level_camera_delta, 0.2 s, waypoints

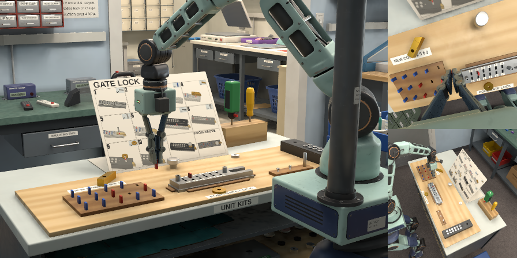R -104 417 1455, -1 100 0, 86 1 51, 4. Base. Camera 1395, 0 23 97, 100 0 0

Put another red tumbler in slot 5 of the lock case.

R548500513500500499496 B500500500
